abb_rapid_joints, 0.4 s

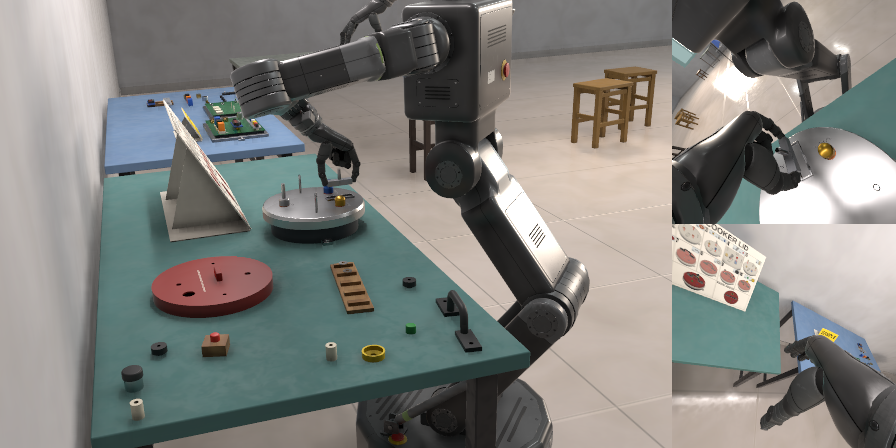R joints 73 83 -47 119 91 -78 16, 393 -346 359, 0 0 -100, 94 34 0, 96, tips 15 -12 123, 21 106 124, 4 106 125, -13 107 122, -28 104 102. L joints 79 55 -101 124 109 -64 -78, 233 147 114, 0 0 -100, 72 69 0, 36, tips 15 -13 124, 15 -82 125, 7 -45 63, -10 -43 56, -22 -42 51. Torso joints 349. Base. Camera -567 1634 609, 45 -82 -34, -88 -46 -5
T_ROB_R: MoveAbsJ [73.5,82.9,-46.8,118.6,90.7,-78.4,16.2], vmax, fine, tool0;
T_ROB_R: g_MoveTo 96.0;
T_ROB_R: Set_thumb [15.0,-12.1,123.0];
T_ROB_R: Set_index [21.1,105.7,124.2];
T_ROB_R: Set_middle [4.0,106.4,125.3];
T_ROB_R: Set_ring [-12.5,106.8,121.6];
T_ROB_R: Set_little [-28.2,104.4,102.2];
T_ROB_L: MoveAbsJ [78.7,55.3,-101.4,124.3,109.4,-64.3,-77.5], vmax, fine, tool0;
T_ROB_L: g_MoveTo 35.5;
T_ROB_L: Set_thumb [15.2,-12.7,124.3];
T_ROB_L: Set_index [15.4,-81.9,125.2];
T_ROB_L: Set_middle [6.7,-44.5,63.1];
T_ROB_L: Set_ring [-10.1,-43.0,55.8];
T_ROB_L: Set_little [-22.1,-42.1,51.0];
Set_torso [349.4];
Set_base [0.0,0.0,0.0];

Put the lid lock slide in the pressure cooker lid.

T_ROB_R: Set_thumb [14.9,-12.0,123.1];
T_ROB_R: Set_index [21.1,105.6,124.2];
T_ROB_R: Set_middle [3.9,106.3,125.3];
T_ROB_R: Set_ring [-12.6,106.7,121.6];
T_ROB_R: Set_little [-28.2,104.3,102.2];
T_ROB_L: MoveAbsJ [78.6,55.1,-101.3,124.0,109.4,-64.3,-77.7], vmax, fine, tool0;
T_ROB_L: g_MoveTo 20.1;
T_ROB_L: Set_thumb [16.0,-32.9,121.3];
T_ROB_L: Set_index [17.0,-62.9,122.4];
T_ROB_L: Set_middle [6.5,-44.1,63.2];
T_ROB_L: Set_ring [-10.3,-43.3,55.6];
T_ROB_L: Set_little [-21.7,-42.1,51.2];
Set_base [0.1,0.1,0.0];
